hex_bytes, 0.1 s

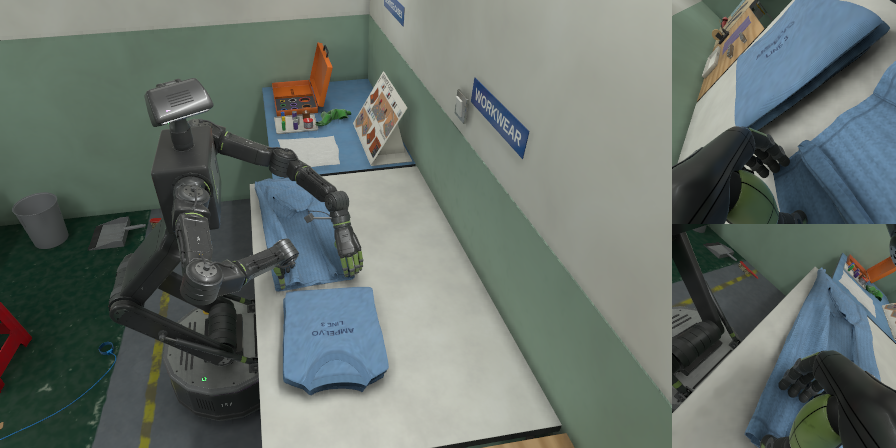R -208 1149 1200, 0 100 -1, -22 1 97, 52, tips 15 13 124, 21 81 125, 4 80 126, -13 80 122, -28 83 109. L 5 1147 1250, 8 100 2, -22 0 98, 52, tips 15 -14 124, 21 -80 125, 4 -80 125, -12 -81 121, -27 -83 109. Base. Camera 1173, -1 61 79, 100 2 0

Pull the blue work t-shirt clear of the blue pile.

8037FD82580080080074F800800800800800800800800800800800800800800800809805822800800800767800800800800800800800800800800800800800800800800800800
